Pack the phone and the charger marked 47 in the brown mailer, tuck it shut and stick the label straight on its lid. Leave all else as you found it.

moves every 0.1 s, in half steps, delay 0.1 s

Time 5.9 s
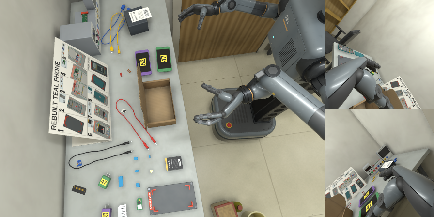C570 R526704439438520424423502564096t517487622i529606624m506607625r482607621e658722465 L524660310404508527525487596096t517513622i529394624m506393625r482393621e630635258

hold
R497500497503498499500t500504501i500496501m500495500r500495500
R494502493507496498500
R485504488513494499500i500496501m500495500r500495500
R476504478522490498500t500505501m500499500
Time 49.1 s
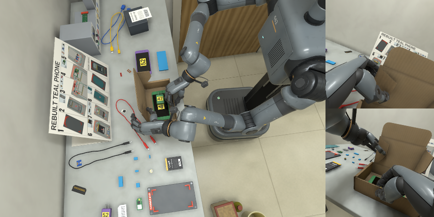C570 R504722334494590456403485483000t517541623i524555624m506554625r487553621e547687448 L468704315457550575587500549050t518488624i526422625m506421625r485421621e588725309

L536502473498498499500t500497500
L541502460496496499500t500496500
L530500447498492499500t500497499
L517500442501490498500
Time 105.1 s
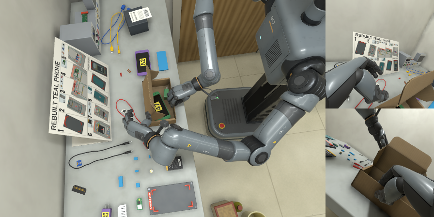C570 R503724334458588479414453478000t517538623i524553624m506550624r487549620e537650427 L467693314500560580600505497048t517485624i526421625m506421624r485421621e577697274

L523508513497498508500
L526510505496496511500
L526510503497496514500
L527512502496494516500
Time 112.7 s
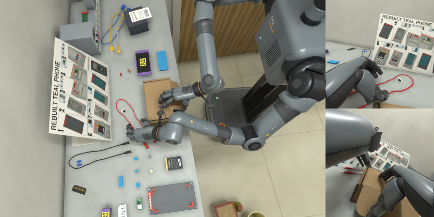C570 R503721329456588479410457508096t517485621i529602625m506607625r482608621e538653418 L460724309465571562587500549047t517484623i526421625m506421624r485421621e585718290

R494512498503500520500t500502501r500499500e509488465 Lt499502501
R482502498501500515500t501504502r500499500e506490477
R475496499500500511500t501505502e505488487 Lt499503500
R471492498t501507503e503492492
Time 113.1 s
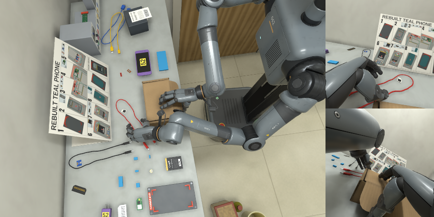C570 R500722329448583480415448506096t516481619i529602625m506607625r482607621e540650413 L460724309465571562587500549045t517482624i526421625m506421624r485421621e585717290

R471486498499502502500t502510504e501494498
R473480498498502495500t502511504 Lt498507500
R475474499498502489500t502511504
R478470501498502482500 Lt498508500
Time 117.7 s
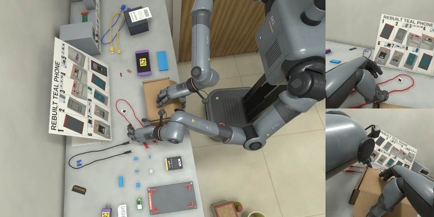C570 R501718331471593478404472505096t517487622i529606623m506606625r482603622e538646422 L461724309464571561586500551048t517485623i526421625m506421624r485421621e586718291

R518522498502500530500m500501500r500497500 Lt499500500
R513518499500500528500r500497500
R507514498500500523500r500497500
R499510497500500517500r500498501e507500469
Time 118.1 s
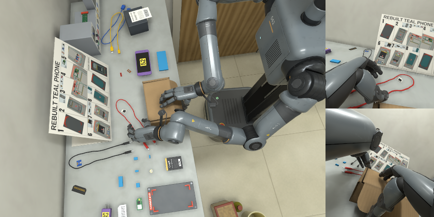C570 R503722330453585478412452504096t517486622i529606623m506607625r482604621e539647416 L461724309464571561586500551047t517485623i526421625m506421624r485421621e586718291

R489504496500500511500e508492473
R481500495500500506500r500499501e506490483
R475496497500502504500t501502501e503496492
R477494498r500501500
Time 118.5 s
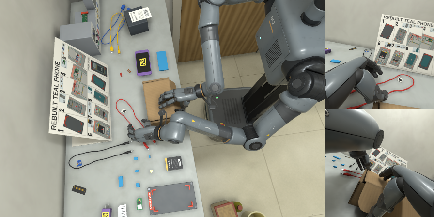C570 R500722329447582479415447504096t516484621i529606623m506607625r482604622e541646412 L461724309464571561586500551047t517484623i526421625m506421624r485421621e586718291

R484494498499500502500t501504502 Lt500502500
R490496498t501505502r500501499
R494498500r500502499
Rt501505502 Lt500503501
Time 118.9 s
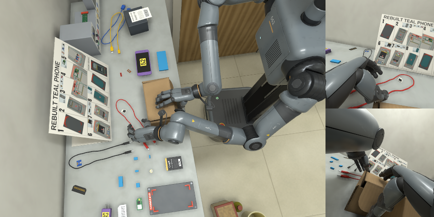C570 R497721329447582479416446504096t517486621i529606623m506607625r482605621e541646412 L461724309464571561586500551047t517484623i526421625m506421624r485421621e586718291

hold
Lt499503500
hold
hold
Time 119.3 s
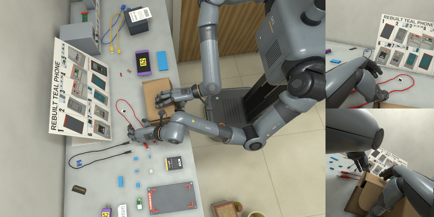C570 R497721329447582479416446504096t517487622i529606623m506607625r482606621e541646412 L461724309464571561586500551048t517485624i526421625m506421624r485421621e586718291

R498498499499500497500
R496494500500500496500
R494490500500500496500
R492486499498500493500
R489484500499500491500
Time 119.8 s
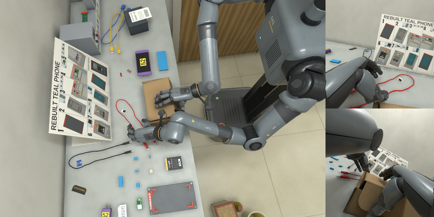C570 R497720329450584478414449504096t517487622i529606623m506607625r482606621e540644414 L461724309464571561586500551048t517485624i526421625m506421624r485421621e586718291

R489482500500500489500
R491482501500500487500
R491482501499500487500
R491484501499502487500
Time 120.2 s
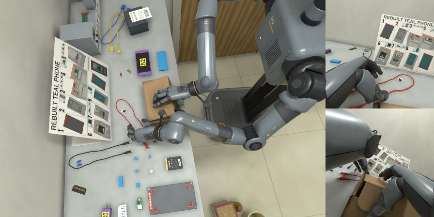C570 R495716329457588478410457504096t517487622i529606623m506607625r482606621e540642417 L461724309464571561586500551048t517485624i526421625m506421624r485421621e586718291

R490484498499500487500
R492488499500500489500
R494492500498500493500t501504501
hold
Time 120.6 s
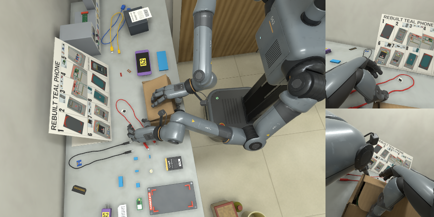C570 R494714329465591478406465505096t517487622i529606623m506607625r482606621e539641420 L461724309464571561586500551048t517485624i526421625m506421624r485421621e586718291

hold
R500498500500500500500t501508502i500499500m500499500
R500496500t500505502i500495501m500495500r500495500
R498492499501500503500t500504502
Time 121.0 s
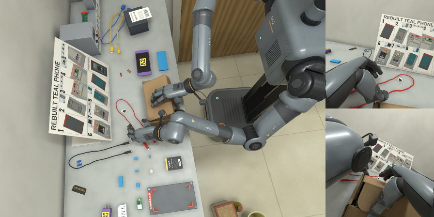C570 R494713329466591477406466505096t517488621i529605624m506607625r482606621e539641420 L461724309464571561586500551048t517485624i526421625m506421624r485421621e586718291

R499488497500500504500i499495501m500495500r500495500 Lt499503499
R499484497500500504500t500503501i499494500m500495500r500495500
R494486498t500503501i499494500m500495500r500495500
R492490497500500500500t500501500m500495500r500495500
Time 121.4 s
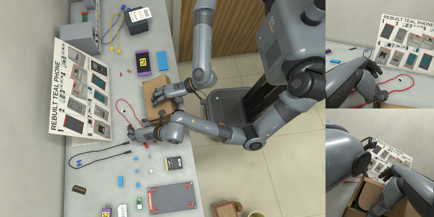C570 R494710329464591478407464504094t516488622i528597625m506599625r483599621e540640420 L461724309464571561586500551047t517485623i526421625m506421624r485421621e586718291

R491496497500500496500t501503501m500501500r500495500
R488498498500500489500t501514504i500494501m500498500 Lt499504500
R485502499498502482500t501526505i499488501m500495500
R485504499498502478500t502534504i499484501m500492500r500499500 Lt499504501
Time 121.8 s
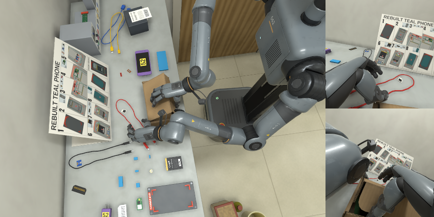C570 R492709328470593478405470505087t516491623i528591625m506597625r483593621e539640421 L461724309464571561586500551047t517485623i526421625m506421624r485421621e586718291

R485506499498500476500t501528502
R487508501498500476500t501518500i499491499m500492500r500496500
R493512502497500480500t500502499i500496499m500495500r500497501 Lt500503500
R496514500499500485500t501493498i500500499
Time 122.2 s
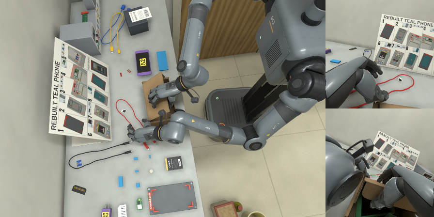C570 R490710328485596477401486505052t516515626i526578625m506589625r483592621e539643422 L461724309464571561586500551048t516486624i526421625m506421624r485421621e586718291

R497514501500500487500t501490498i501505500m500498500r500499500
Rr500499500
R500510500498500493500t501498500i500504500m500499500
Rt501500500
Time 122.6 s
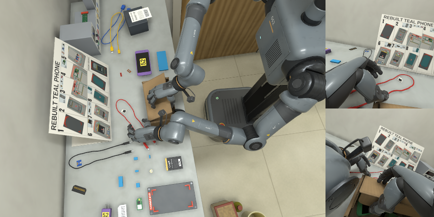C570 R489711328489597477401490505067t516501624i527582625m506588624r483592621e538644422 L461724309464571561586500551048t517486624i526421625m506421624r485421621e586718291

Rt501500500i500502500
Rt501501500r500499500 Lt500502500
Rt501501500
Rm500500501
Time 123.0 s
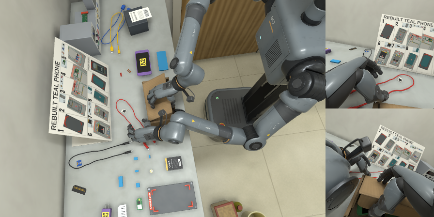C570 R489711328490597477401491505072t515498623i527584625m506589624r483593621e538644422 L461724309464571561586500551048t517486624i526421625m506421624r485421621e586718291

hold
Rt502502501i500501500 Lt499502499
Rm500499500
R500510500
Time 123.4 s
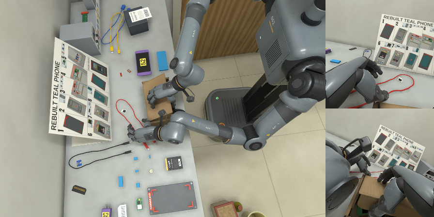C570 R489711328490597477400491505075t515496623i527585625m506590625r483593621e538644422 L461724309464571561586500551048t517485623i526421625m506421624r485421621e586718291

R502510501500500500500
R502512501499500504500
R502516501498502506500
R502516501500502506500
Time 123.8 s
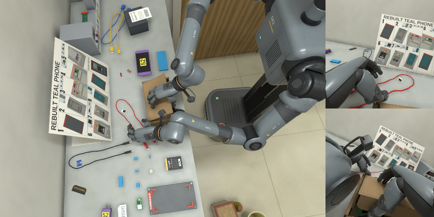C570 R490712328487596476401488505076t515495623i527585625m506590624r483593621e539644422 L461724309464571561586500551047t517485623i526421625m506421624r485421621e586718291

R503518499500500506500 Lt500504501
R502518501500500504500
R502514501500502500500
R504512501500502496500i500501500r500499500
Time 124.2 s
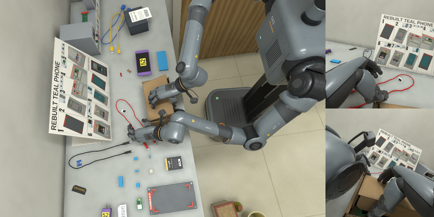C570 R490713328482596477402482504077t515494623i527585625m506590624r483594621e539644422 L461724309464571561586500551048t517486624i526421625m506421624r485421621e586718291

R506510502499502491500t502503500i500505500m500502500r500501500
R509510503499502487500t502502500i501510500m500505500r500502501
R513508505499502485500t501498501i501513500m500509501r500506501 Lt499502500
R513508505499502487500t501498501i501510500m500508501
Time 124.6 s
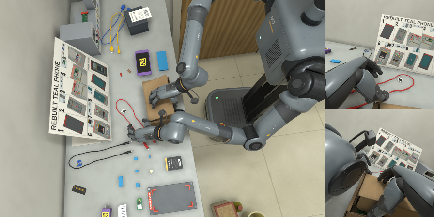C570 R492713328486596477401486505084t516494623i528593625m506595624r483599621e539644422 L461724309464571561586500551049t517487624i526421625m506421624r485421621e586718291

R511508506498502489500m500506500r500502500
R507506505m500502500 Lt499501499
R506504502m500499500r500498501
Rm500499500r500497501 Lt499500499
